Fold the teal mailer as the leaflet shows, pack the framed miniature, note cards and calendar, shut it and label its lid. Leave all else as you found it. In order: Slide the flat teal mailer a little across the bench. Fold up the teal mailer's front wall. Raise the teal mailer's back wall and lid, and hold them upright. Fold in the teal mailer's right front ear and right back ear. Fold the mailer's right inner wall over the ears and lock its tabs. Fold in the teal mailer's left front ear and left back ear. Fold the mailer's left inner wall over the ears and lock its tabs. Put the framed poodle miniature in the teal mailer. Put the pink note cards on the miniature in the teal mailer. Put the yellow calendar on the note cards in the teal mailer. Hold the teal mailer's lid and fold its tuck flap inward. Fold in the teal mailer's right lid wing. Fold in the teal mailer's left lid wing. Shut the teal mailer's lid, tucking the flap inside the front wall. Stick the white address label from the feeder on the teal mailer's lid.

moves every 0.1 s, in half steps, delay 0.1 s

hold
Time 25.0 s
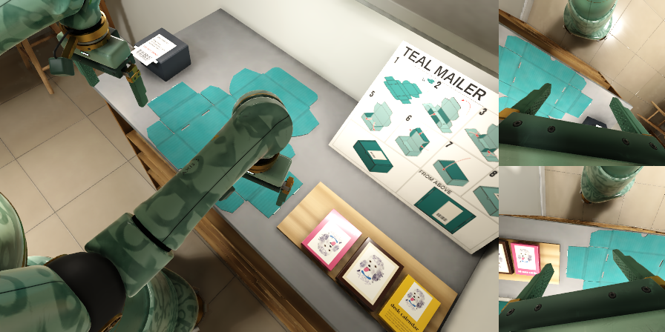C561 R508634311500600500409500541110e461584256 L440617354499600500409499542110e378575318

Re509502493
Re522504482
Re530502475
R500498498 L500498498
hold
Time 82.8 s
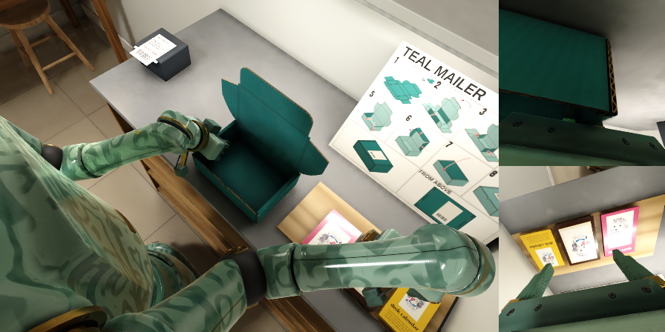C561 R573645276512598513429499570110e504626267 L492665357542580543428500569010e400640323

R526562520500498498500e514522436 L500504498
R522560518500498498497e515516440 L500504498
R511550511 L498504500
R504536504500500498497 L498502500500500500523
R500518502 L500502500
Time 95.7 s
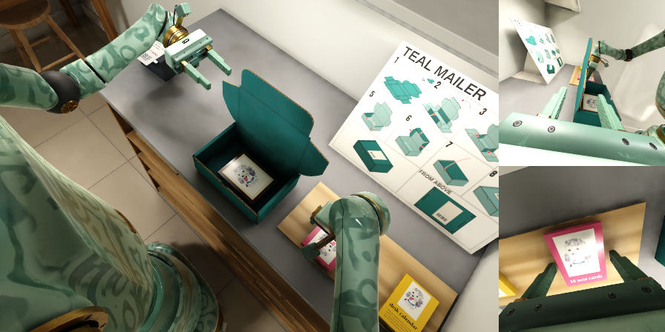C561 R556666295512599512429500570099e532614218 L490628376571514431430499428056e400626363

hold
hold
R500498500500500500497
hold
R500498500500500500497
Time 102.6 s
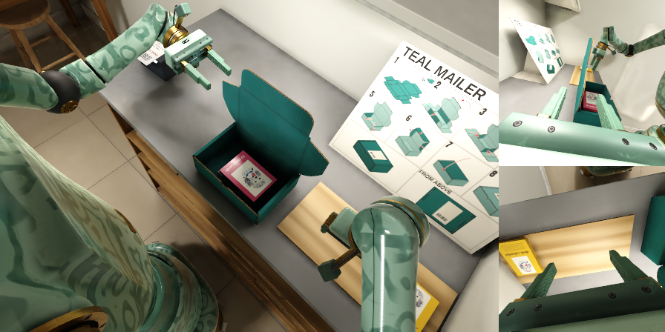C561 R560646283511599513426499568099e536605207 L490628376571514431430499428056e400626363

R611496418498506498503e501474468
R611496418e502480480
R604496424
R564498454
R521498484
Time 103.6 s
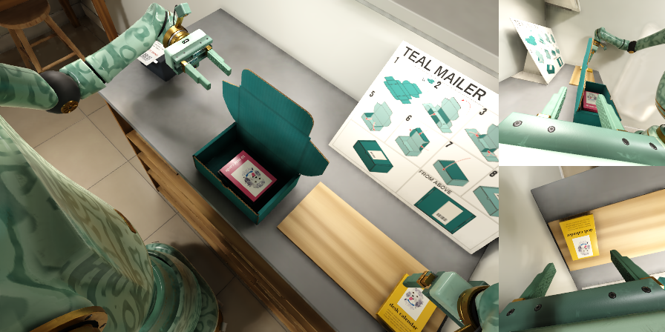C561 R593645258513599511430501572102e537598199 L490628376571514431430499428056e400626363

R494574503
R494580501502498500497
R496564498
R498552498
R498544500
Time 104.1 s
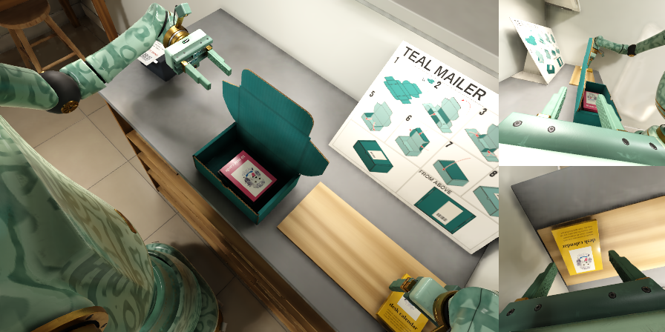C561 R592660259512598513429500571096e533605201 L490628376571514431430499428056e400626363

R500526500
hold
R500498500500500500497
hold
R498498500500500500497
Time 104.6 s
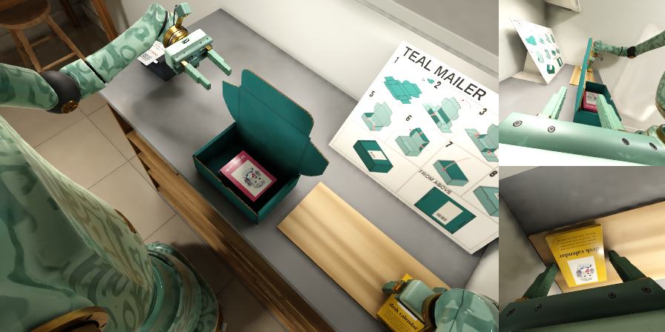C561 R592666259512598513429500571093e532608202 L490628376571514431430499428056e400626363

hold
R500498500500500500497
hold
R500500500500500500497
hold
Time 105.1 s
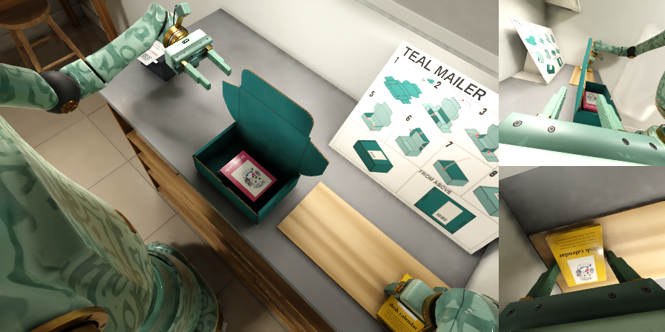C561 R592666259512598513429500571087e532607202 L490628376571514431430499428056e400626363

R498500498500500500497
hold
R500498500500500500497
hold
R500498500500500500497
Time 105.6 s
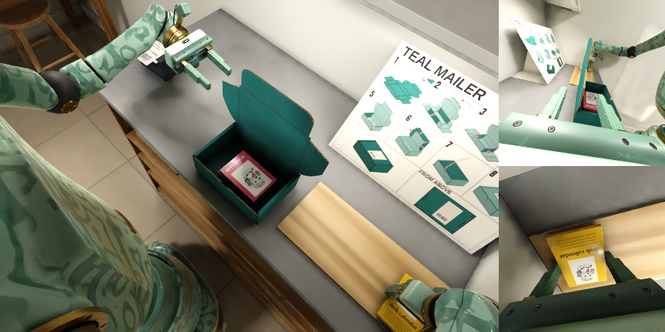C561 R592666259512598512429500571080e532608202 L490628376571514431430499428056e400626363

hold
R500498500500500500497
R500496500
R498480500
R498456500500500500497e503488490
R500428500
R500414500
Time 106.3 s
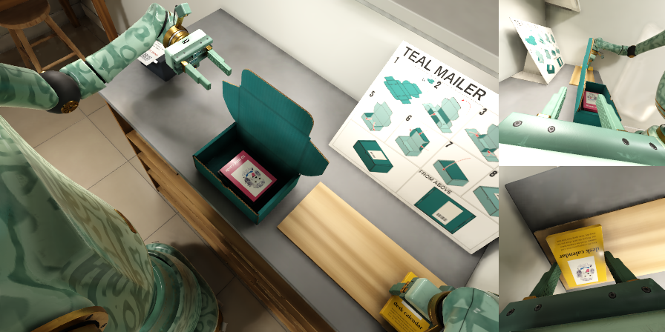C561 R591660259512599512429500571079e533606201 L490628376571514431430499428056e400627363

R500438498
R498478498500500500500
hold
R500500500
R492498505
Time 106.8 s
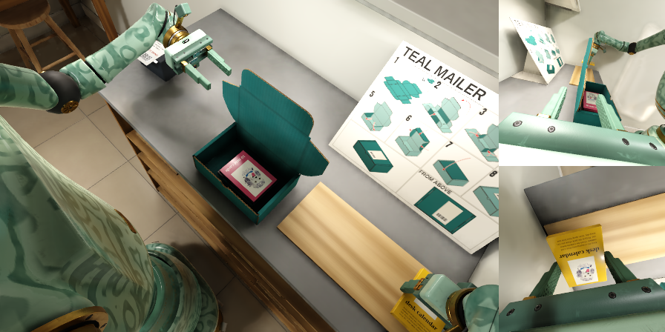C561 R592650259512598512429500571079e535601199 L490628376571514431430499428056e400627363

R454496528
R412494554
R394492570e492514505
R390492574e494522519
R392494576e499524530
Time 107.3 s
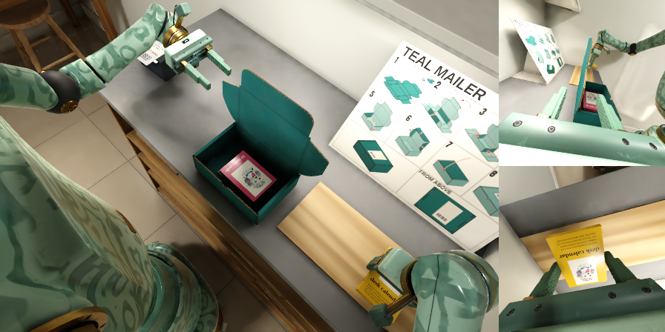C561 R573649271513598512430500571079e534602199 L490628376571514431430499428056e400626363

R394494578502500502500e502528544
R397494580e503530558
R399492581e504530570 L498498500
R401492585e503530582
R403492587e500526592
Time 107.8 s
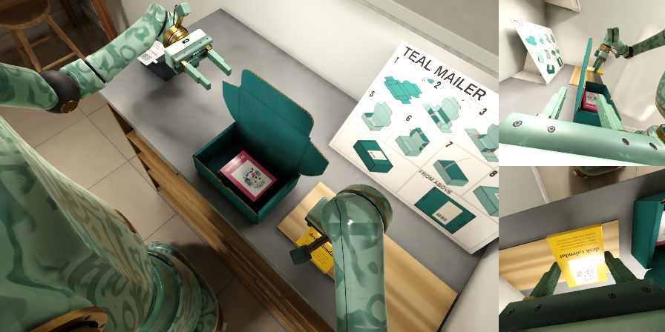C561 R543647294513598513430500571079e535611217 L490628376571514431430499428056e400626363

R408492589500498502500e497522601
R410492590e491516605
R410494592e486510610
R414494594e476506611
R420502591e465510604
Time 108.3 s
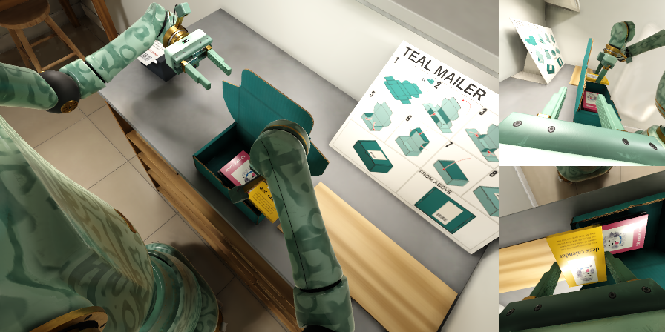C561 R521646317512598513429500570079e533614240 L490628376571514431430499428056e400626363

R429514585e454514588
R449546563e446530551
R471570539
R489568515
R498546502
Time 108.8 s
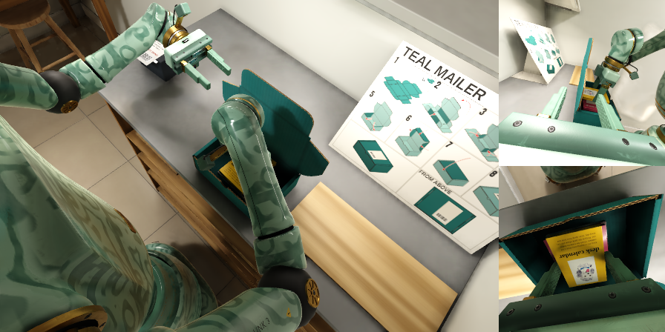C561 R507656334512598512429500570079e521620260 L490628376571514431430499428056e400626363

R502522498
R502508498502500500508
hold
hold
hold
hold
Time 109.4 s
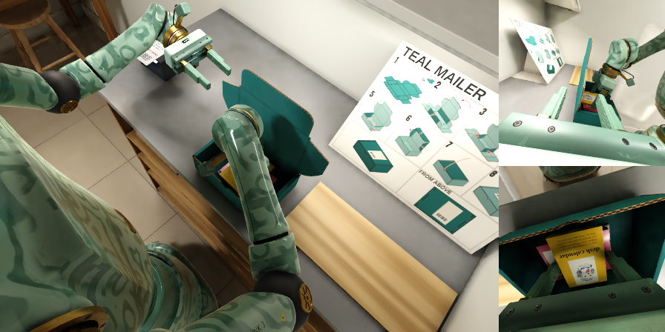C561 R507661334512598513429499570087e518622258 L490628376571514431430499428056e400626363

hold
R501454494 L515502485
R505410486500502502500 L531506469
R519402466499510512500 L537508461
R533414447496522526497 L537508463
R541426444493532539500 L537506463
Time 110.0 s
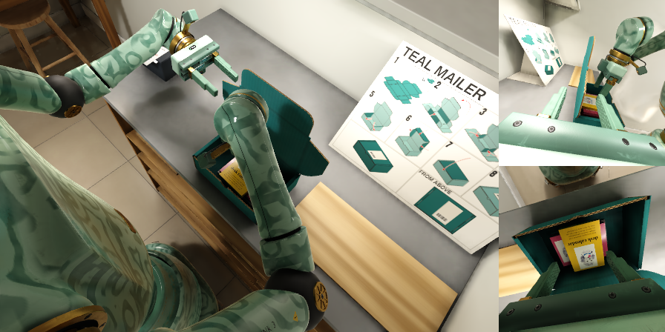C561 R509647331509599513431497572087e525617258 L495629371571514431430499428056e403628360

R542434450492538547497 L537506463e528506475
R540438458491542551500 L537506463e528506475
R539438462491544551497 L533506467500500502500e524506480
R539440468492546551500 L520504480
R540442476494546549497 L505500493500500500500
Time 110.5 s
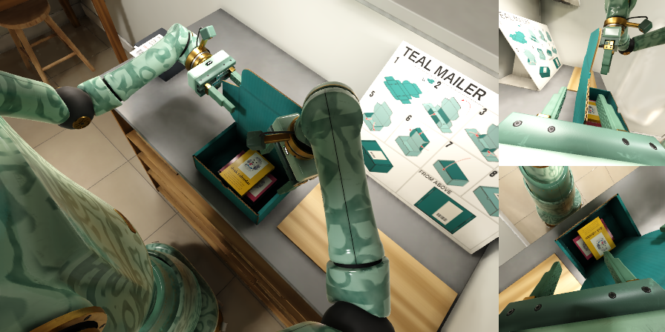C561 R520629318472595510466480592078e541603245 L505631361571515431430499429056e409630354

R541446486498546546500e514482459
R542450496500550544497e507492463
R542452500500552542500e503496466
R543454506500550542497 L500500498
R542462524500550542500
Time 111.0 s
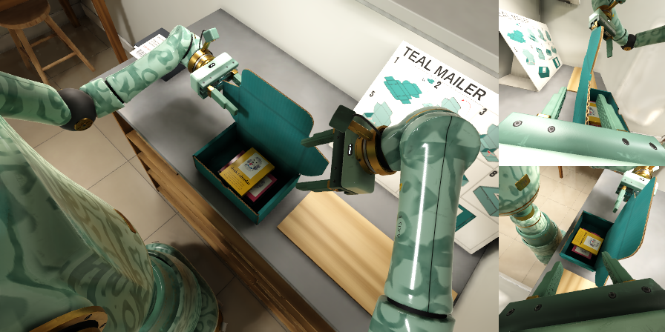C561 R531614315442576529520478596072e544598233 L506631360571515431430499429056e410630354

R542472544500552542497
R540484565500552542500
R539490575499548538497e487524535
R523496552500530524500e489518529
R506500520501510508497
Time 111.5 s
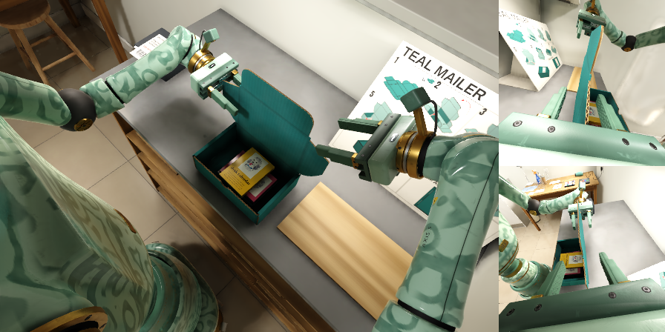C561 R543607328437552558566497575063e543601236 L506631360571515431430499429056e410630353

hold
R498500498502500498497
hold
R498500500500500500497
hold
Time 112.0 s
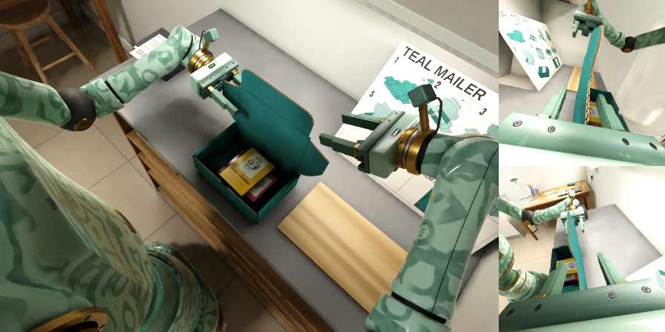C561 R544607330438549561570499572057e542602237 L506631360571515431430499429056e410630353

R500498498500500500497
hold
R500500500500500500497
R498500500
R498498500500500500497
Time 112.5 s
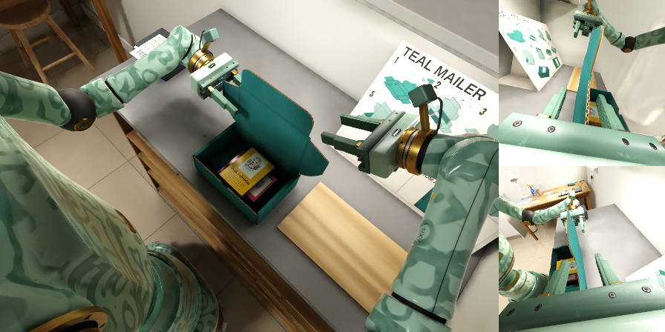C561 R544608330438549561570499572048e542602237 L506631360571515431430499429056e410630353

hold
R500500498500500498497
hold
R500500500500500500497
hold
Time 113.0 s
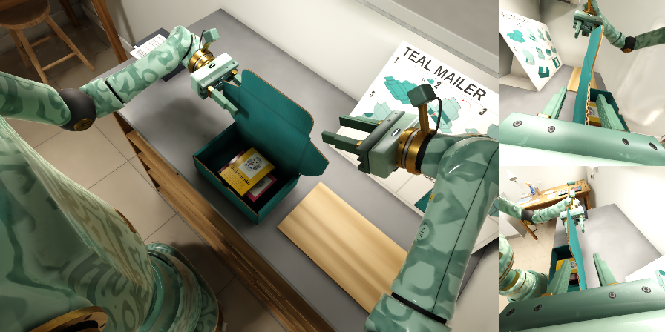C561 R544608330438550561570499572042e542602237 L506631360571515431430499429056e410630353

R498498500500500500497
hold
R500498498500500500497
hold
R500500500500500500497
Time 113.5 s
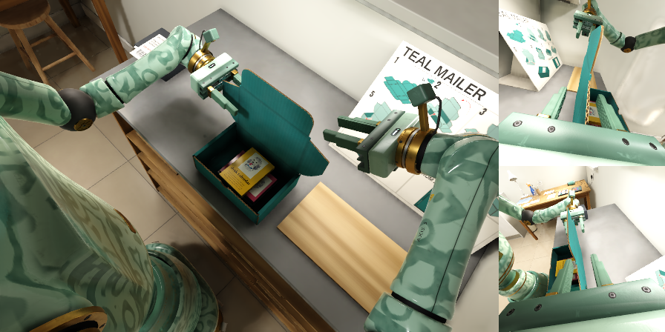C561 R544607330438550561570499572033e542602237 L506631360571515431430499429056e410630353

R498500500
R498498500500500500497
hold
R500500498500500500497
hold
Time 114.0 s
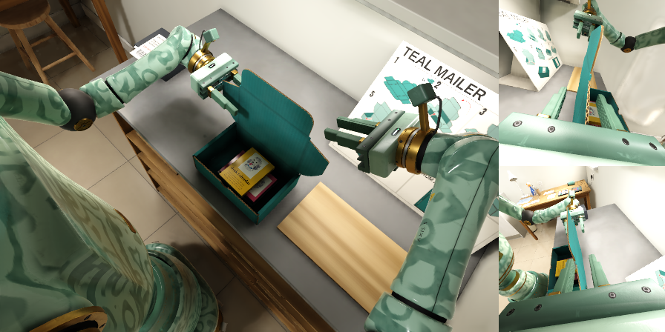C561 R544607331438550561570499572027e542602237 L506631360571515431430499429056e410630353

R500498500500500500497
R498498500
R498500500500500500497
hold
R500498498500500500497
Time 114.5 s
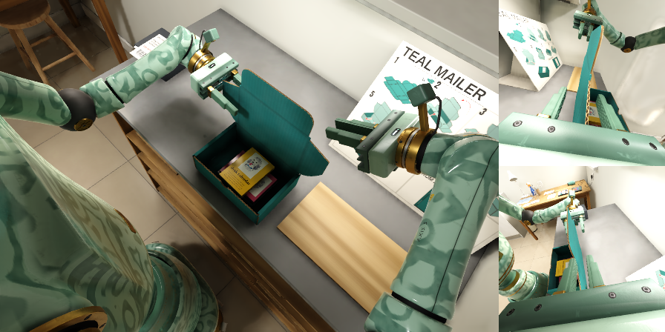C561 R544608330438550561570499572018e542602237 L506631360571515431430499429056e410630353

hold
R500498500500500500497
hold
R498500500500500500497
hold
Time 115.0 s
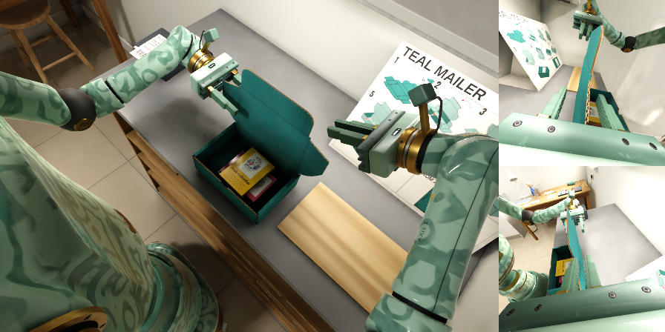C561 R544607330438550561570499572012e543601237 L506631360571515431430499429056e410630353

R498498498500500500497
R500498498
R500500500500500500497
R500500500 L500498500500500500460
L500498500500500500460
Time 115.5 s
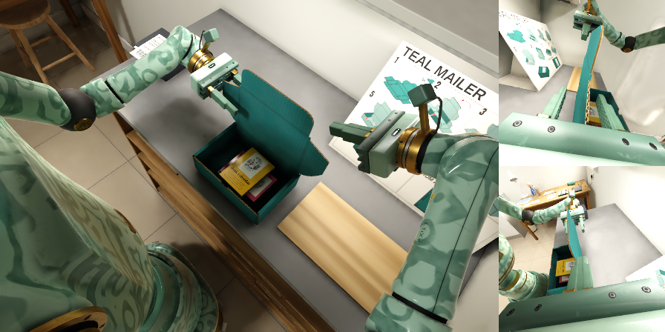C561 R544608330438550561570499572000e543601237 L506631360571515431430499429056e410630353

L498500500500500500460
L498500500500500500477
hold
hold
R483500516 L500500500
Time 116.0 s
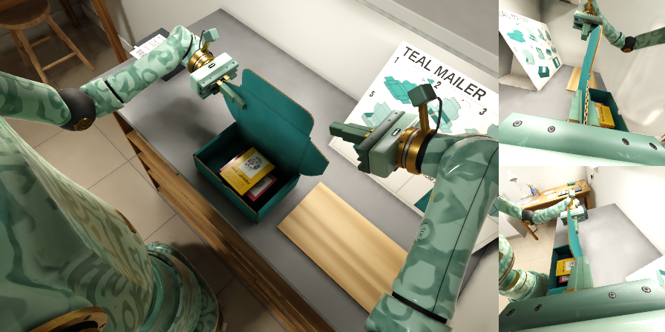C561 R544608330438550561570499572000e543601237 L506631360571515431430499429003e410630354

R456502544 L500504500
R441502541
R446498507
R456500476
R461506465502500500500e488524459
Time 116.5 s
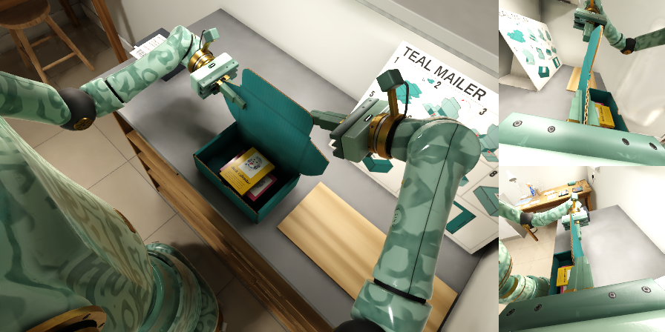C561 R534608336438550561570499571000e541604239 L506631360570514430430499429003e410629354

R463518467e484526461
R467534471e483526463
R476550478e481526472
R487560487e480526482
R498560496e481524492
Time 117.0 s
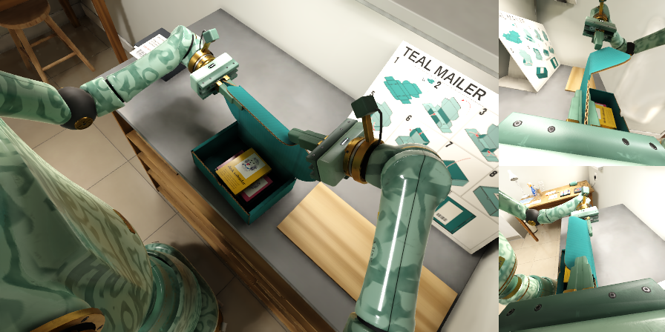C561 R525613328439549562570498571000e537610229 L505631359569514429428500430003e411629354

R504562504e482522504
R509548507
R504530504496500498500
R517506484
R540486452
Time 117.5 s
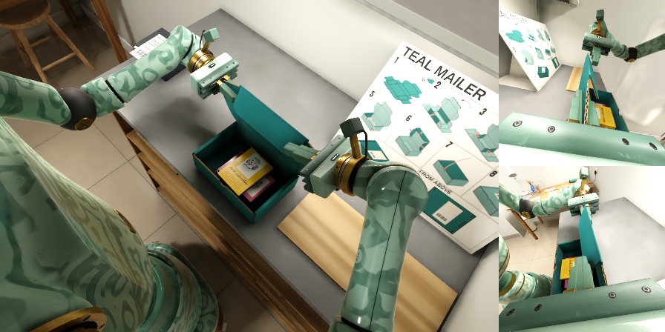C561 R525624329438549562570499571000e533615229 L506631360570514430429499429003e410629354

R565486438500500498520
R580504447500500500500e514478475
R584522474498500500530e511486509
R581532503494500499500e516486541
R575534527490500495500e518480567
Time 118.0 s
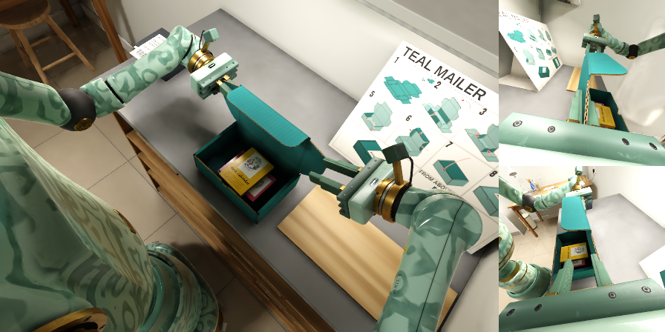C561 R542624317438550561570499571045e537609223 L506631360571514431430499428003e410630354

R569534548487500493500
R550526546489500493500
R522512524
hold
R500500500
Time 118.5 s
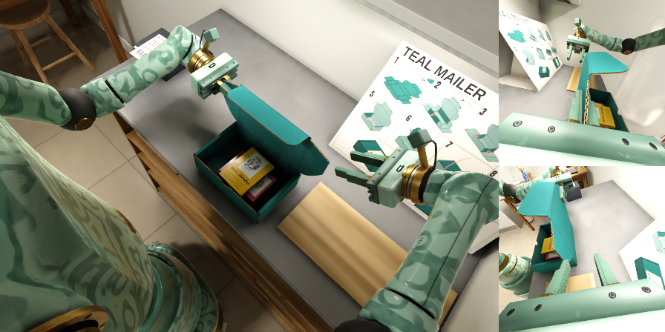C561 R557631326440557557570502572045e541604241 L506631360571514431430499429003e410630354

hold
R491500507
R469498517
R457498510
R457498490
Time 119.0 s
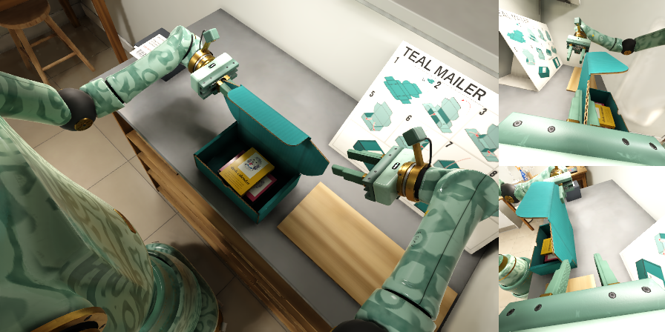C561 R554631327441557557570502571045e540605240 L506631360571514431430499429003e410630354

R458498478
R452500482
R447498497
R447498511
R452500524e487518509
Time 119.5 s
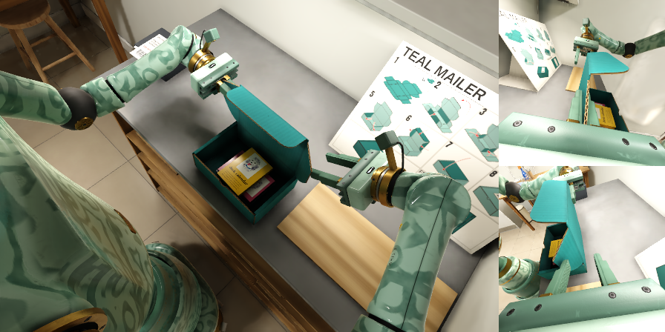C561 R542631324441557557570501571045e538609231 L506631360570514430429499429003e410629354

R457500532e488516521
R465500539e491510531
R476498546e494506541
R484498546500500500463e496504541
R483500536e495504531
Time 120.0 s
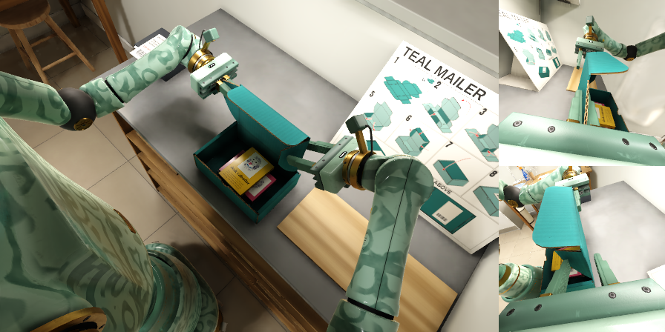C561 R532631333440557556570502572045e535612237 L506631360571514431430499428003e410629354

R486500523
hold
hold
hold
hold
hold
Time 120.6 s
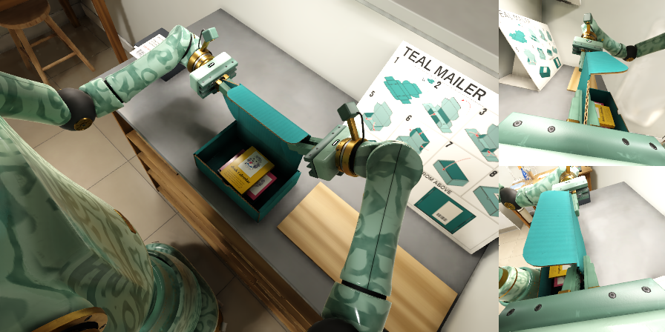C561 R530631337440558556569502572008e535612241 L505631361571514431431499428003e410630354

R494500505500502502500
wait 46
L501504494500502500523
hold
hold
L500500498
L481498516502500502500
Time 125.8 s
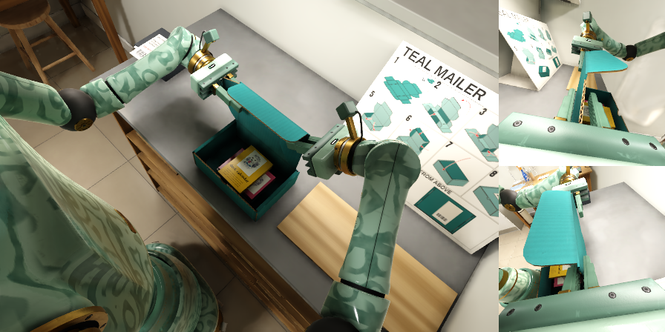C561 R529631338440557556569502572008e534613241 L506632360571515431430499429026e410630354

L450496547504500504500
L426492573507498505500
L419492580507498505500e450480545
L453494577505500506520e486472543
L515498577e542456546
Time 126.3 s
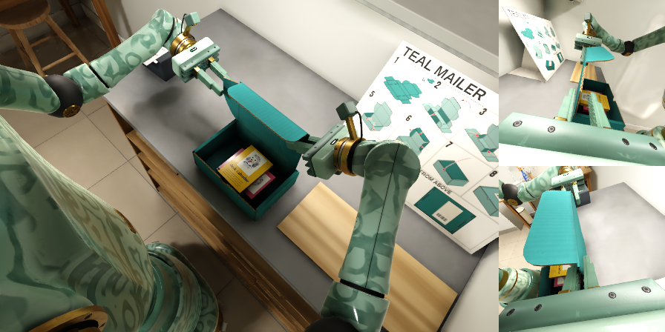C561 R529631338440557556570502572008e534613241 L492631374571520432431499428026e400627362

L546496546500500500500e559462531
L541490490
L514490453
L487494445
L483498443
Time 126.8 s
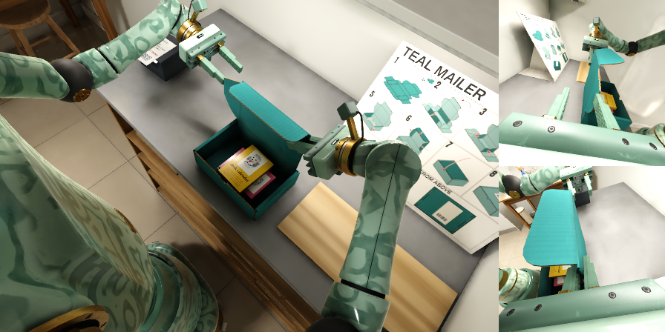C561 R530631338440557556570502572008e535612241 L497629380570521432431499428046e407622366

L491500443
L505498443
L519498444e507522465
L532500449e521516468
L540500458e528508475
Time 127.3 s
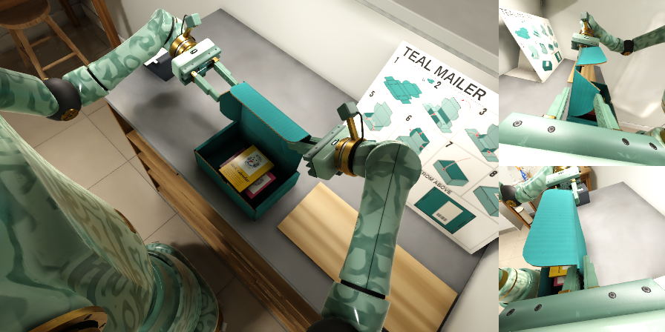C561 R529631338441557556570502571008e534613241 L496629365570522432431499428046e401629358

R492500497507500493500 L525502466507500493500e516510474
R479504490520500480500 L499506464520502482500e495522462
R466508483532500471495 L480510460532502471500
R462514477539498466495 L474514458537502465500
R464518475541498462495 L476520460539502462500
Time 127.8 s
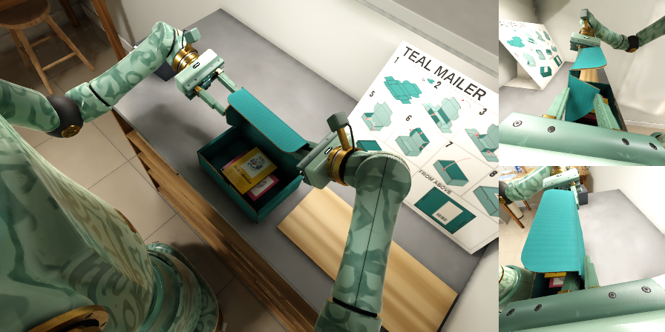C561 R527632335449557564569484570009e531617233 L498630358574521436433517428046e401634350

R466524477541500460500e424554440 L481524464541504462500e484524431
R468528479539498462500e413554448 L483530465541504462500e492520428
R468532481539498462500 L483532467541502462500e492516430
R473534484535498465500 L480532478539502464500e489510443
R477530488528498471500 L471524491534502471500e485506463
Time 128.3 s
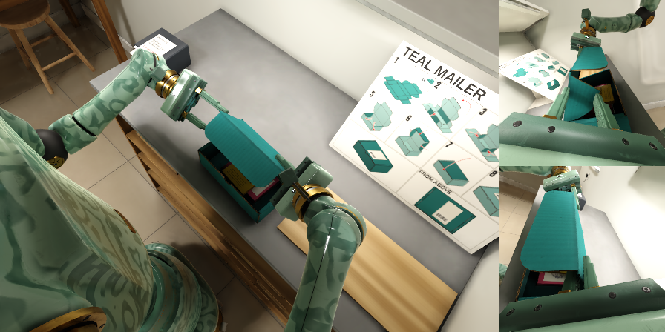C561 R521636328467543584554436554008e511630217 L490637350581516443447564444045e395640331

R483524493517498482500 L455510510519502484535e471502493
R492514497507500493500 L439496532502502498500e454498522
L443484535485502515500e450492543
L460480522471500531500
L477478508461500540513
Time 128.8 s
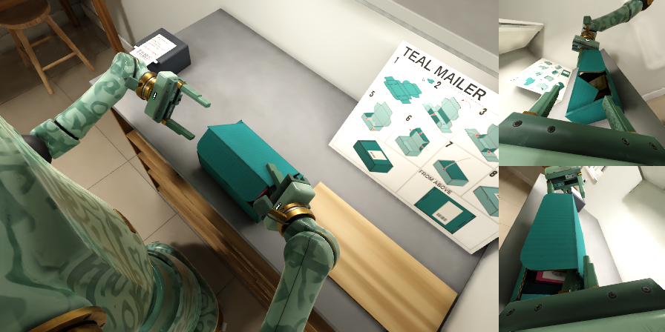C561 R517640326473534590543421543008e500634213 L478639354581515444453573451081e386640331

L482478502460500542500e466484551
L493478493459498540500e478484544
L510480479459498540500e493486537
L521480468458500542500e505488536
L525480466458500542500e511490535
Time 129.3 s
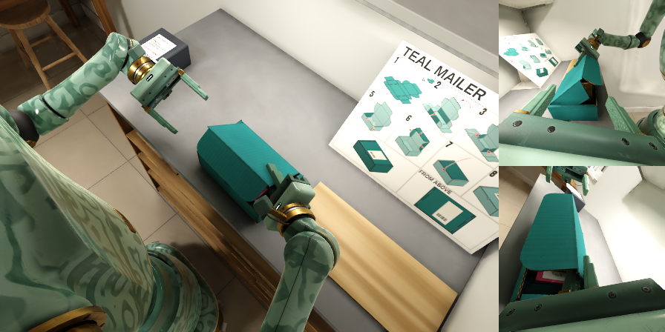C561 R517640326473534590543421543008e500634213 L475633353575523438433529431094e378636344

L520486474469498533500
L509494487485498515500
hold
hold
hold
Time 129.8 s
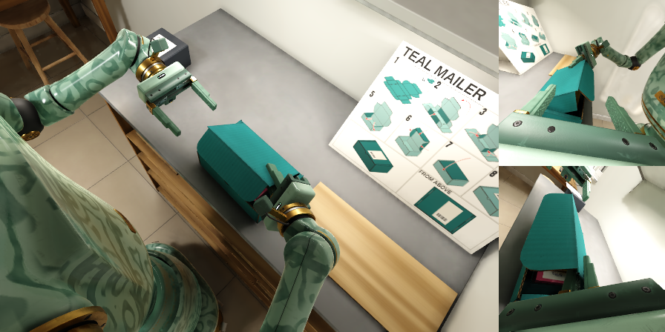C561 R517640326473534590543421543008e500635213 L479630348570525433431497428094e380634349

L526508480500504500500
L554516457498508500497e553510485
L566518450498508500500e562512478
L558518455502506498500e554510477
L536514475511504489500e532508475
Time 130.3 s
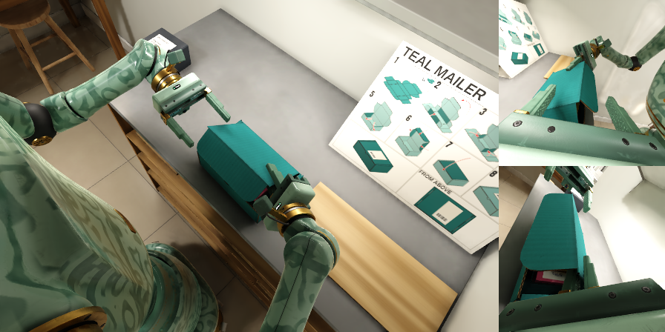C561 R517640326473534590543421543008e500635213 L488633340566524429428496431094e389636347

L514510495520500480500
R500504498500500500500 L502510504524498476500
L502508502522500476460
R498506498502500498500 L504508502522500476460
R498506498504500498500 L504510504522500476478
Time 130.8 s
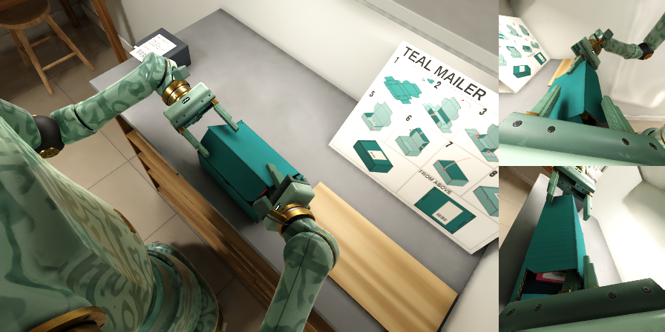C561 R517640326473534590542420543008e500635213 L493636337569524432428520434062e393638340

R496510496505500493500 L500512500520500478500e501508470
R493514495511500489500 L496518496518500482500e499508466
R493518495513500487500 L493522495517498484500
R493518495513500485500 L493522495515500485504
R493520495513500485500 L493522493513500487500
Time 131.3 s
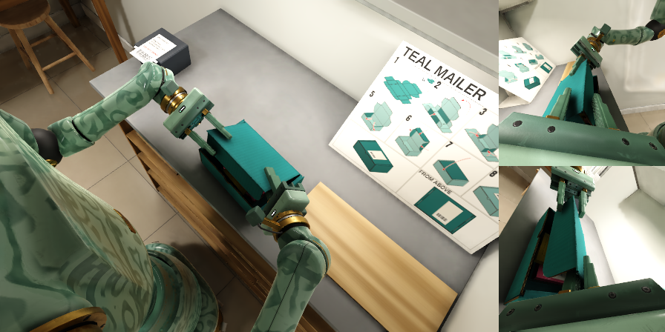C561 R516643325476527593533412534008e492636211 L492641337574522436435547440040e392640331

R493520495513500485512 L493522493509500491500
R496514496507500491500 L496512496506500495500
hold
L500502500
R502498496
